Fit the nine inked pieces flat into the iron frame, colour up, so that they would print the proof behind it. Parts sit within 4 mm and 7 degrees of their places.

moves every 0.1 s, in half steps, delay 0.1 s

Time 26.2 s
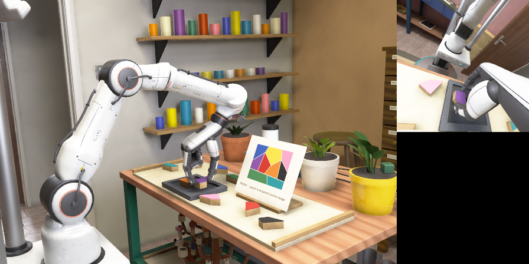C511 R497604575500600500404500472022t521536676i522593678m510564589r485561579l469560572e445516531

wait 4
R499500496
hold
hold
R500502498
hold
R497502497
R495504495498500500500
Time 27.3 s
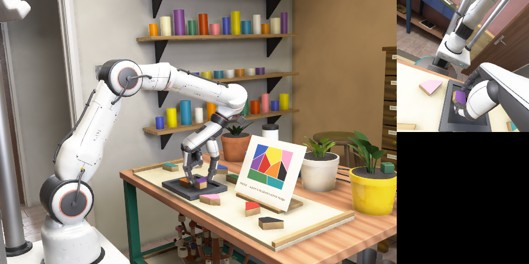C511 R497604574500600500404500472022t521536676i522593678m510564589r485561579l469560572e445515531

R495508495497500503500
R499514496
R501518496
R501516496
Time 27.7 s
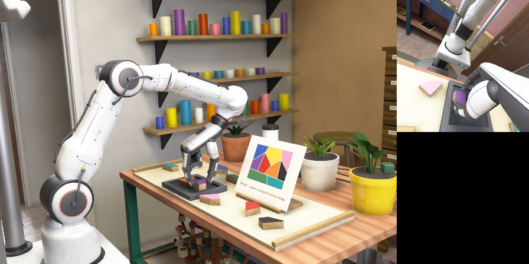C511 R496606574498600499404498472022t521536676i522593678m510564589r485561579l469560572e446516532

R503512495
hold
hold
Rt501508499i501491498
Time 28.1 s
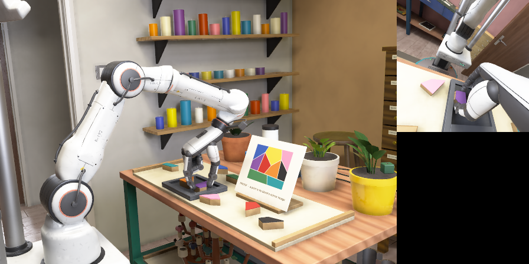C511 R497608573498600499404498472022t521536676i521593678m510564589r485561579l469560572e447517532

Rt500503499i500496499
Rt500499500i500501500
R500500498t500499500
R500492498t500498500i500502500
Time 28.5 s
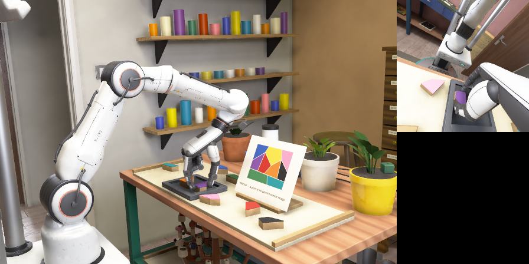C511 R497608573498600499404498472023t520535676i521595678m510564589r485561579l469560572e447516532

R499484496t500498500i500502500
R499474494500496500500t500496500i500505500m500500501r500500501l500500501
R502470489500486500500t501491500i500511500m500499507r500500504l500500504
R506480480500470500500t501491500i500511500m499499508r501496508l501497507
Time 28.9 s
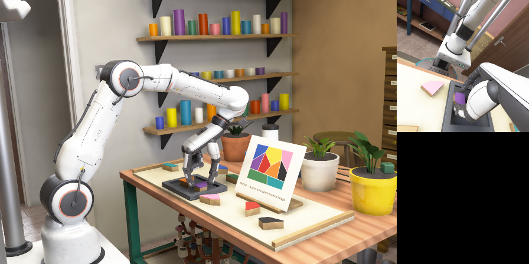C511 R497603573499600499405498470028t520532676i521599678m510564589r485561580l468560573e445516531

R512494469500454498500t501494500m499500508r500498505l502496508
R514500462500440498500m499500508r500497508l501497506
R515502458500434500500m500499507r500499507l500500502
R517502455500432500500m500498506l500500503
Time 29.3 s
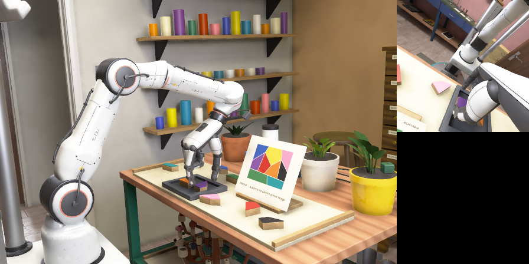C511 R500601566500600500422500437040t521525676i521608678m509563601r486558589l469556581e441513530

R519502455498432498500m500500502r500500503
R517502455498432498500m500500502
R517502457498432498500m500500501l501499501
R516502462500440498500l501499501
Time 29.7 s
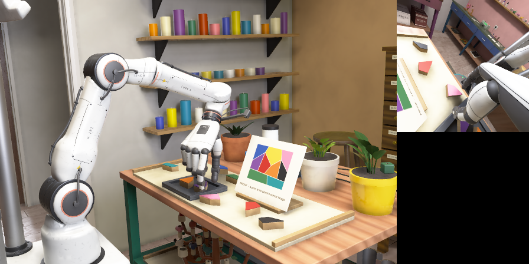C511 R504601557500600501463501407040t521524676i521609678m509562605r486557594l469556584e433509525

R512502469500450500500
R508502478498468500500
R503502487498484498500
R501502496498494498500
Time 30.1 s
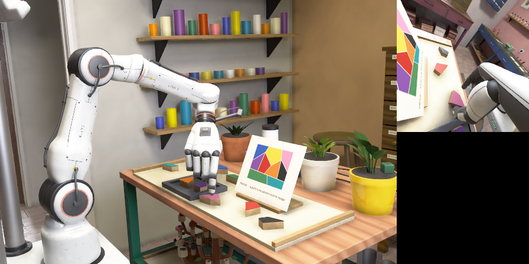C511 R507601551499600501494501400040t521524676i521609678m509562605r486557594l470555584e427507521

hold
hold
hold
hold
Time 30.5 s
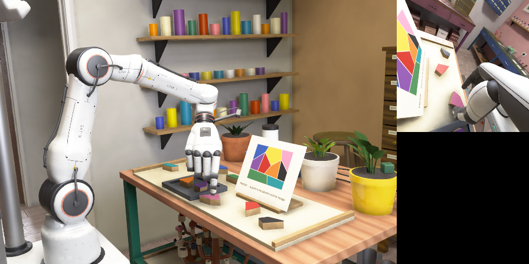C511 R507601551500600501496501400040t521524676i521609678m509562605r486557594l470555584e427507521

R498506498t500506500i500495500
R498512498
R498520498i500495500
R498526498t500504500i500494500
R498528498t500504500
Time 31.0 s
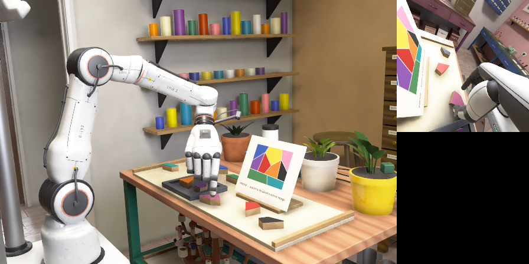C511 R506604551500600500495500400032t521530676i521604678m509562605r486557594l470555584e428507522

R498524498i500494500
R500518498t500504500i500494500
R500512498500498500500t500504500i500494500
Ri500494500
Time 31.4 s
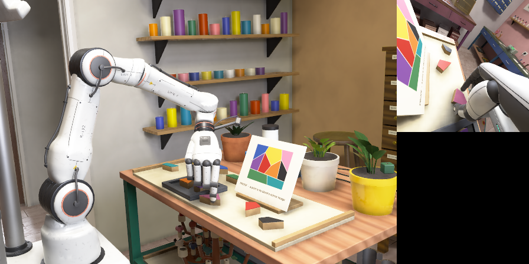C511 R506609551500600500496500400024t521534676i522597678m509562605r486557594l470555584e429507523

R500504500t500504500i500494500
Rt500499500i500498499
Rt500503499i500495498m500500499r500500499l500500499
Rt501507499i501492498m500500496r500500496l501501497
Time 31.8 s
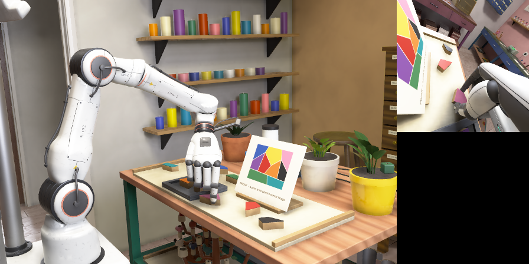C511 R506609551500600500496500400021t521536677i522594678m509562605r486557594l470555584e429507523

R500500498t501510498i501491498l501501496
R498492500t501510498m500500495r500500496l501501496
R497480505t501510498i501490498m500500495r500500496l501501496
R491460524502494500500r500500496
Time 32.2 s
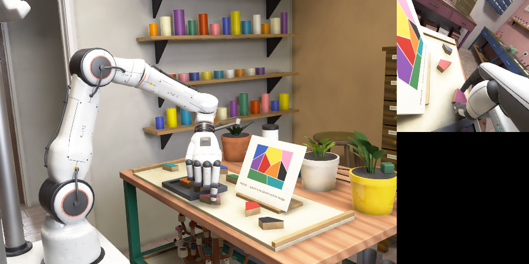C511 R506608551500600500496500400019t521537676i522593678m509562600r486557589l470556580e428507522

R483446547500486500500m500500496r500501496l500501497
R475456575500480500500m500500496r500501496l500501497
R470478597500474500500
R467494605500472500500m500500496r500501496l500501497
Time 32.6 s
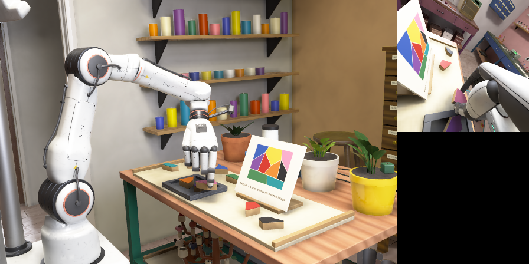C511 R502598564500600501508501400019t521537676i522593678m509562595r486558584l470558576e426507525

R466498608500472500500m500500496l500501497
R466502610502472500500
R468502607502472500500m500501497r499502498
R469502595502474502500
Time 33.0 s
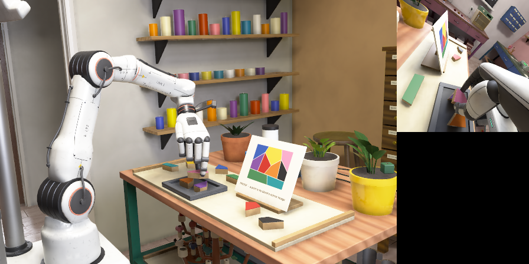C511 R495597587500600499529499404019t521537676i522593678m509562590r486558581l469559573e426510535

R473502584504476501500
R483506555504484499500m500501500r500502499l500501500
R491510526504492499500
R497512507
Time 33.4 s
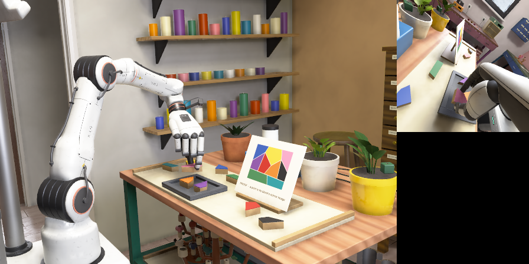C511 R491598603500600499542499409020t521537676i522593678m509564589r486561580l469559572e426513541

R498510500502498502500
R500508498
hold
hold
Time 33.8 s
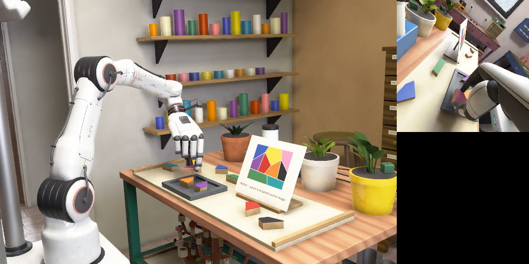C511 R490600604500600500543501410020t521537676i522593678m509564589r486561580l469560572e426513541

hold
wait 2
R499502496
R499504494500498498500
R499512496
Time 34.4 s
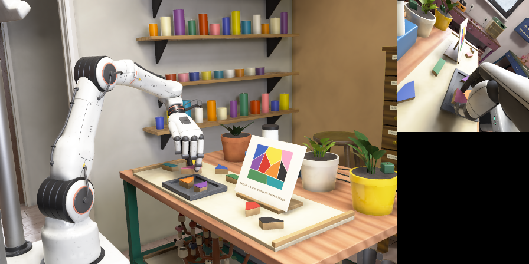C511 R490600603500600500544500410020t521537676i522593678m509564589r486561580l469560572e426512541

R499518496
R499520496
R499518496
R500516498
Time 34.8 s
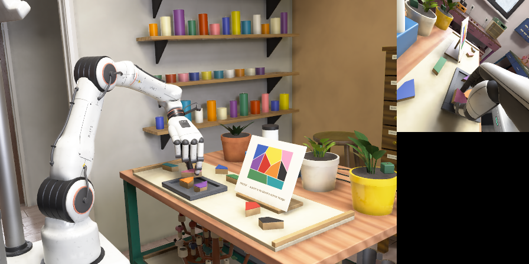C511 R490604603501600500544500410020t521537676i522593678m509564589r486561580l469560572e426513541

R500516500
R500514502
R499510504
hold
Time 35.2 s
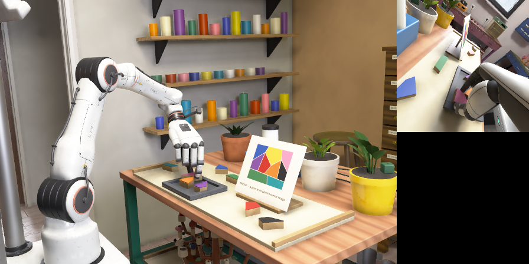C511 R490607604500600500544500410020t522537676i522593678m509564589r486561580l469560572e427514543

hold
hold
R500502498t500505499i500495499
R500504498t499500500i500499500
R500502498t500499500i500501500
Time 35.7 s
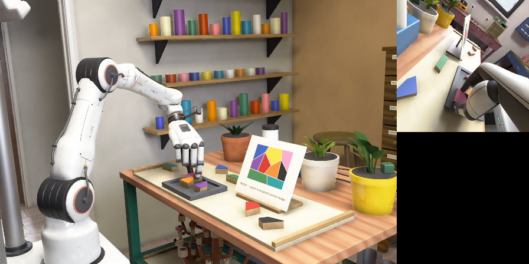C511 R490607604501600500544500410021t521537676i521594679m509564589r486561580l469560572e427514543

R500498498t500498500i500501500
R499492496t500497500i500502500
R500484498t500497500i500502500
R505476503500494500500t500492500i500509499m500498506r500497504l501497503
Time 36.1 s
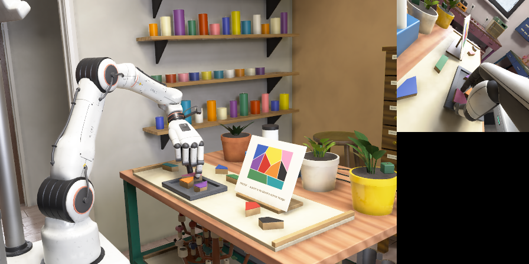C511 R490605604501600500544500410025t521534676i521596679m509564589r486561580l469560572e427513543

R514472509500484500500t500487500i500514499m500499508r500496505l500498504
R528482525500470500500t500488500i500514500m500499508r500497510l501497508
R543494540500454500500t500493500i500508500m500500509l501499505
R554500552500442500500m500499508r500499505
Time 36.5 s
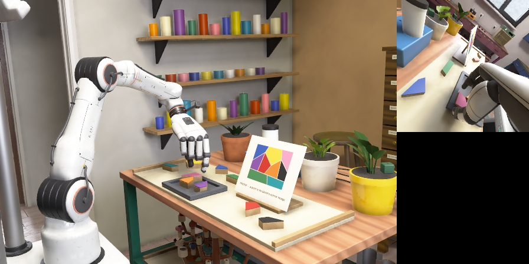C511 R496601610500600500563500422044t521521676i521611678m509562599r486557589l469556580e427514543

R561500556502436500500r500500503l500500502
R564500558502432500500m500500503r500500503l500500502
R562500558504432499500r500500503l500500502
R556500551504440499500l501500502
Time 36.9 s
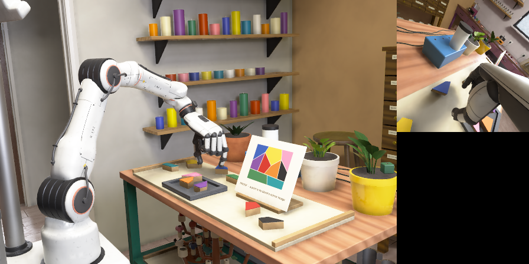C511 R510601623498600499592501461045t521521676i521612678m509562605r486557593l469556582e429514543

R544500542503452497500
R530500526505468497500l501499502
R515500513505484497500
R505500503503494497500
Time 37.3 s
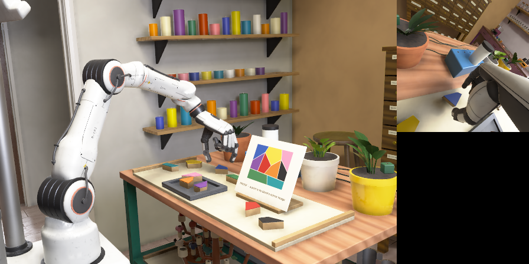C511 R517601630499600500599501486045t521521676i521612678m509562605r486557594l470555584e431515543

hold
hold
hold
hold
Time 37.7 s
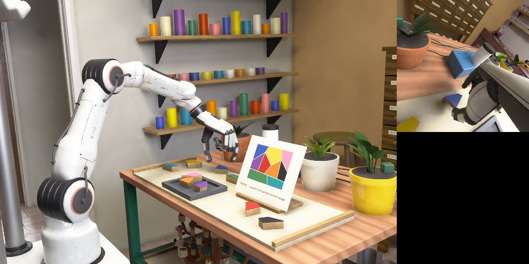C511 R517601630499600500599501487045t521521676i521612678m509562605r486557594l470555584e431515543

R499506496t500506500i500495500
R501512496
R501518496i500495500
R499522496t500504500i500495500
R499526496t500504500i500495500
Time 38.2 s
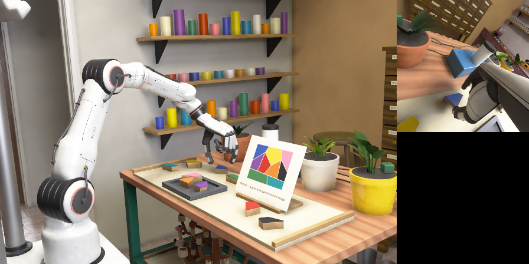C511 R517604629499600500599501487037t521526677i521606678m509562605r486557594l470555584e431515543

R500524498t500504500i500495500
R500518498t500504500i500495500
R500512498t500504500i500495500
R499506496t500504500i500495500
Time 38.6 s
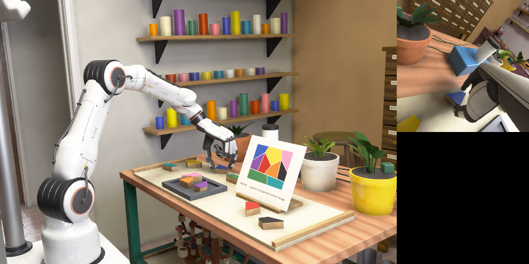C511 R517609629500600500599501486029t521531677i522600678m509562605r486557594l470555584e432516544

Rt500504500i500495500
Rt500499500i500499500
Rt500503499i500497499
Rt501507498i501493498m500500496r500501497l500501497
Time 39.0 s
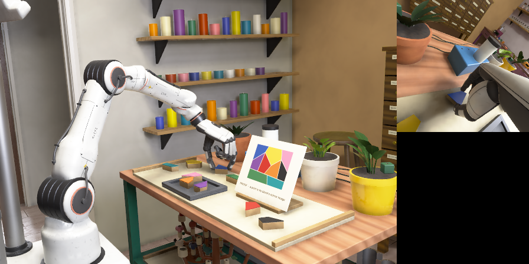C511 R517609629500600500599500486026t521533677i522598678m509562605r486557594l470555584e432516544

R500498498t501511498i501491498r500500496l501500496
R499486496500496500500m500500495r500500496l501501496
R498470492500492500500m500500495r500500496l501501496
R496454482502480500500i501491498r500500496
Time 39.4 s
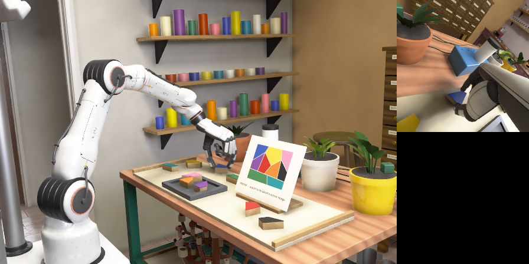C511 R517606629500600500599500489024t521535676i522597678m509562599r486557589l470556580e431515542

R496448472502464500500m500500496r500500496l500501497
R494462460500446502500m500500496r499501496l500501497
R490482453500436502500
R490494455502440500500m500500496r500501496l500501497
